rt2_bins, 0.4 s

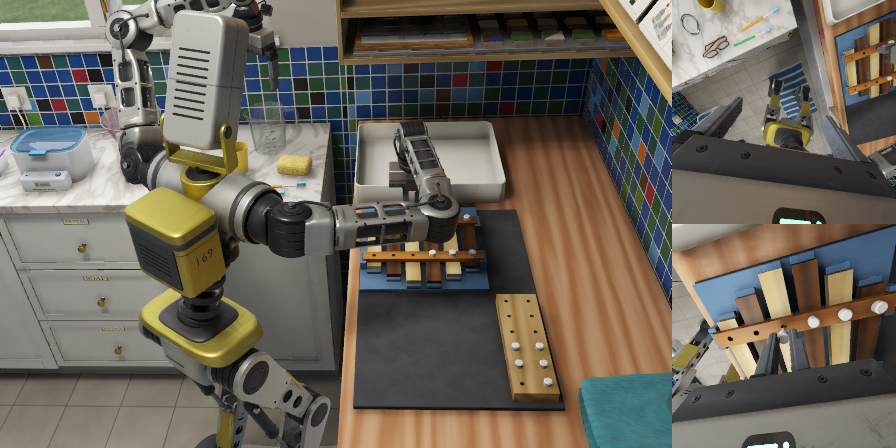R 483 -220 93, 0 0 -100, 57 -82 0, 15. L 322 111 427, 0 0 -100, 0 -100 0, 110. Base. Camera -727 -1005 1132, 61 52 -60, 62 -78 -6

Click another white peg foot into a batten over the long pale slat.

0 128 128 115 128 128 128 255 128 128 128 128 128 128 0 128 128 128
